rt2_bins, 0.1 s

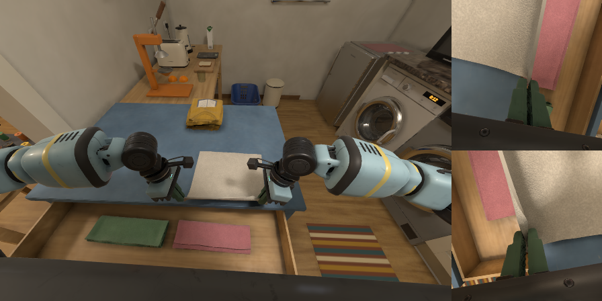R 407 -103 855, -7 24 -97, 100 -1 -7, 5. L 397 163 863, -7 -24 -97, -100 0 7, 3. Base. Head 3 48. Camera 182 4 1333, 67 3 -74, 5 -100 0

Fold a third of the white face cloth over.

0 132 128 130 127 132 128 240 133 127 132 128 132 128 242 128 128 128 128 128
